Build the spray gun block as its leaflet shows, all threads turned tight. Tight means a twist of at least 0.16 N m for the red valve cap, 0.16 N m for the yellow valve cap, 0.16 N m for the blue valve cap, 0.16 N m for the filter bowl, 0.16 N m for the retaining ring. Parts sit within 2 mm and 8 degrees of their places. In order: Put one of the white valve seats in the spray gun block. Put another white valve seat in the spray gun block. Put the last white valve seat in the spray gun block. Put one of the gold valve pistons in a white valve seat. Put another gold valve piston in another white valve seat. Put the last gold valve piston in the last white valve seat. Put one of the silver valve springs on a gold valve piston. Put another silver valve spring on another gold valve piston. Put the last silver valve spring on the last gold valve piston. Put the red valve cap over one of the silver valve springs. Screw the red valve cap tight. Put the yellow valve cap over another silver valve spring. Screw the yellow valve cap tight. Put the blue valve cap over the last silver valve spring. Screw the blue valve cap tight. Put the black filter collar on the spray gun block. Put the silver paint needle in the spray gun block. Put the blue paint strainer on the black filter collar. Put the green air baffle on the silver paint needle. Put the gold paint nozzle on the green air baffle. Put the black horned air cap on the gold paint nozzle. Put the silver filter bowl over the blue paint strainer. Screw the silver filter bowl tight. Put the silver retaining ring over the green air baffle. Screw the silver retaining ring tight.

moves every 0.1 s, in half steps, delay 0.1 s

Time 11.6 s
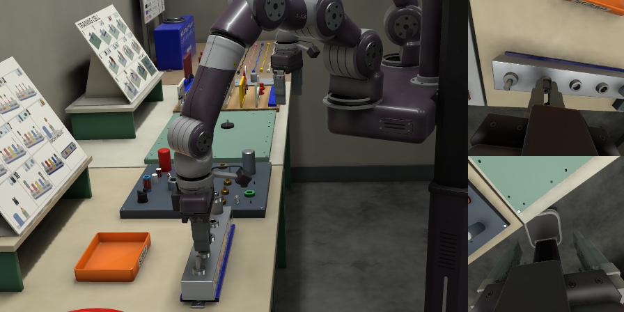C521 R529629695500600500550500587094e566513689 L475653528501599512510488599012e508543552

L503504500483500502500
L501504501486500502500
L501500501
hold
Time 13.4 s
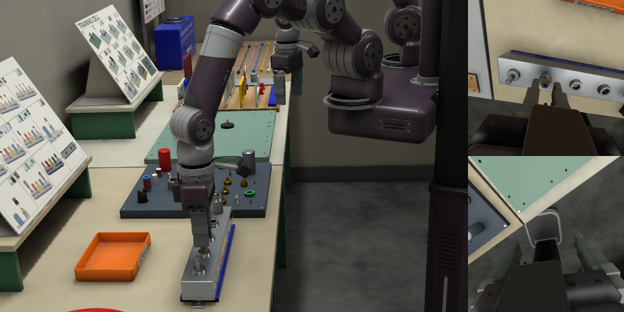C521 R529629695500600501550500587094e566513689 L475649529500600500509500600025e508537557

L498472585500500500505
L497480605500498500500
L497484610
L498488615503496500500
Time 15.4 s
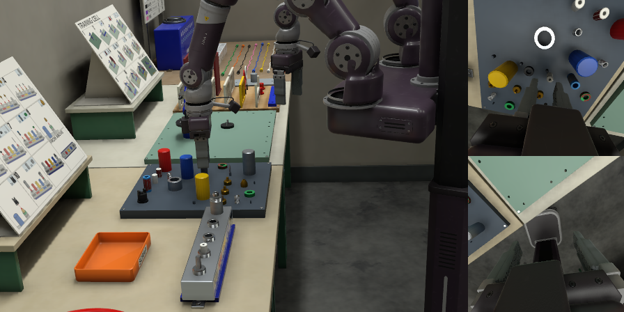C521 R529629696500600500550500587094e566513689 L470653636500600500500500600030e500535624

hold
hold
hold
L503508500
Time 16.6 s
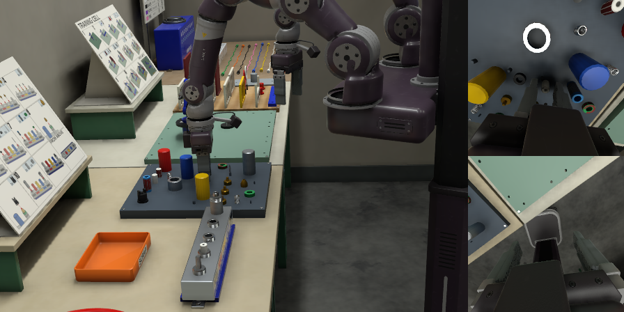C521 R529629695500600500550500587094e566513689 L470661636500600501500499600030e497541625

L501498499500500500470
hold
hold
hold
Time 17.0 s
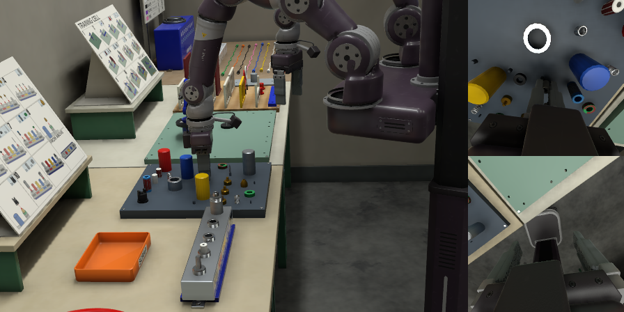C521 R529629695500600500550500587094e566513689 L470661636500600501500499600012e497541625

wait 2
L503484500
L503466497
L502444482
L503428462
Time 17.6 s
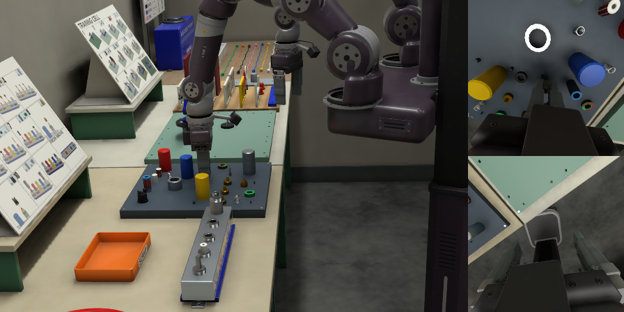C521 R529629695500600500550500587094e566513689 L470657636500600501500499600012e500535623

Re500500500 L506428438503500500500e520438450
L509440417
L506456405501498499500
L507468400501498499500
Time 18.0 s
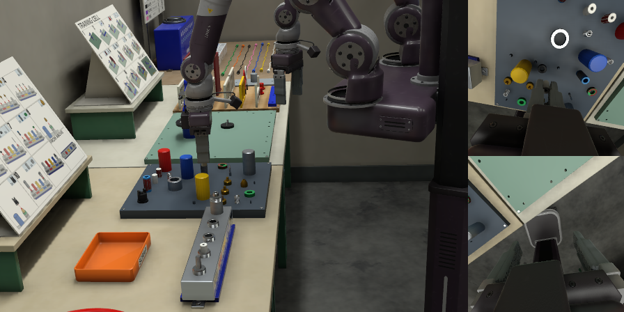C521 R529629695500600500550500587094e566513689 L471644624499600503500497600012e503526614

L508476398503500500500
L510480397503500500500
L511486396501500499500
L511492393501500499500
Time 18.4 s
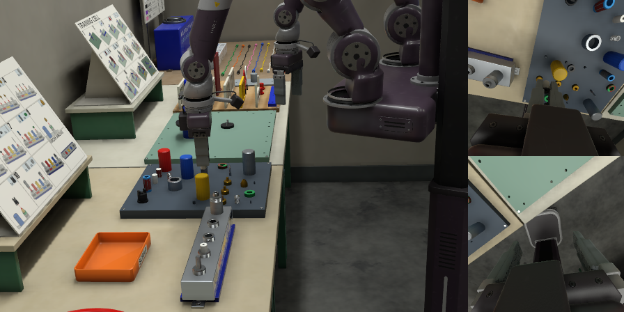C521 R529629695500600500550500587094e566513689 L472639603499600506500494600012e507521600

L510496394503500500500
L508500396503500500500
L508506396501500499500
L510510394501500499500
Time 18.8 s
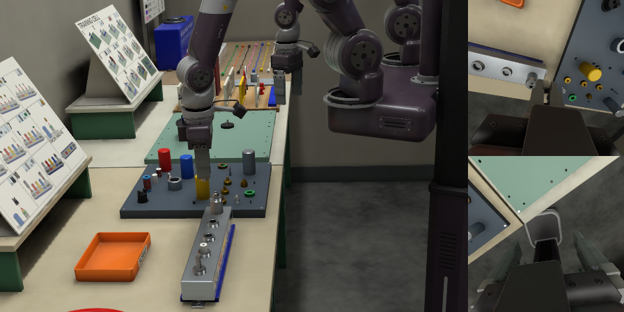C521 R529629695500600500550500587094e566513689 L474638580499600509500491600012e508521585

L510514394
L510518397501500501500
L511526404
L510534416500500500500
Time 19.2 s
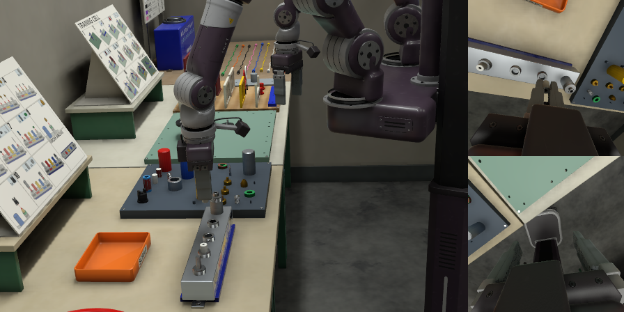C521 R529629695500600500550500587094e566513689 L475641558500599511500489599012e509526571

L507534442
L503528470
L503516489
hold
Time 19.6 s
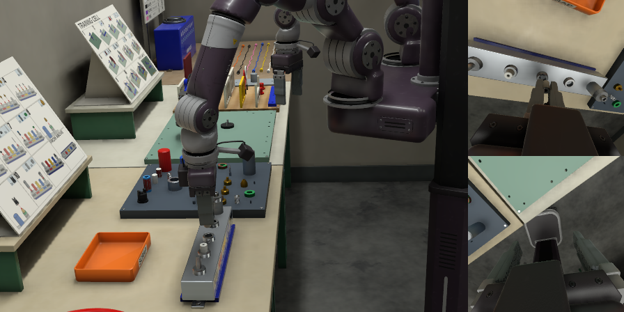C521 R529629695500600501550500587094e566513689 L476649545500599512500488599012e508534561

hold
hold
L503508500
L503516500501500501500
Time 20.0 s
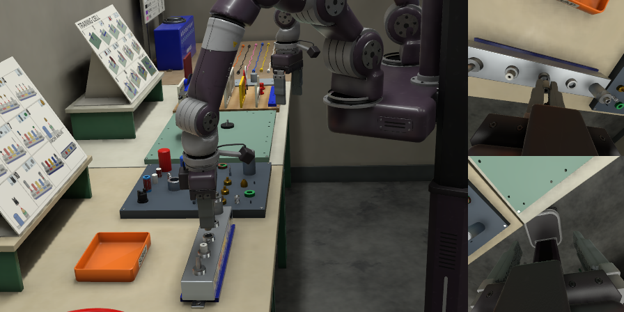C521 R529629695500600500550500587094e566513689 L477649545500599511500489599012e508534561

L503516500
L503510500
L501504499
L502502496
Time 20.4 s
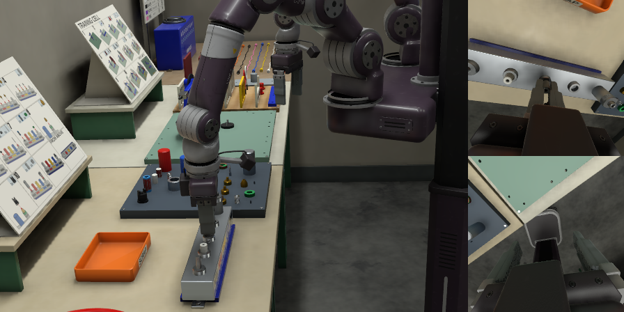C521 R529629695500600501550500587094e566513689 L477652544499599512500488599012e507537560

hold
L502502496
L501502499492498500500
L503502500484498501500
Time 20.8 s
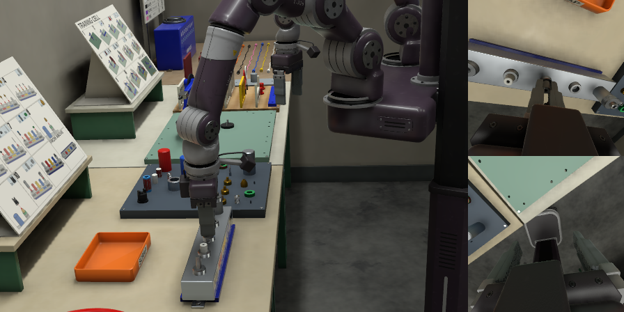C521 R529629695500600501550500587094e566513689 L477653544499599513500487599012e507537560

L501504501482500500500
L501502501484502501500
L501500501
hold
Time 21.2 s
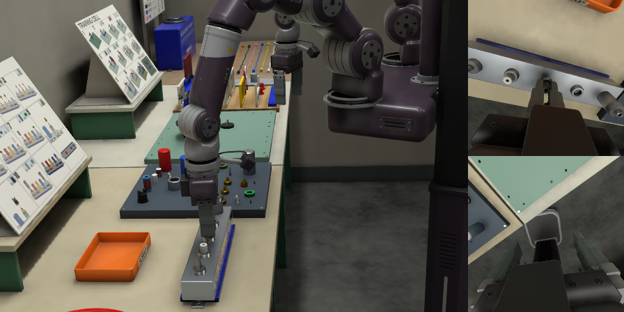C521 R529629695500600501550500587094e566513689 L477654544499600501500499600012e506536563

hold
L503502500
L503504500500500500513
hold
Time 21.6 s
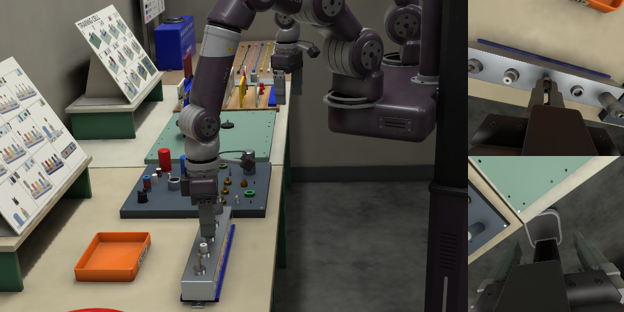C521 R529629695500600501550500587094e566513689 L477654544499600500500500600012e505536564

L501500501
hold
hold
hold
L503484500
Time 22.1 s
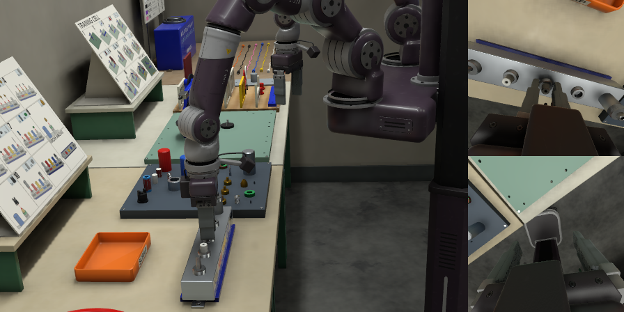C521 R529629695500600501550500587094e566513689 L476655544500600500500500600025e505537563

L501468501
L501458507
L496456520
L485464546
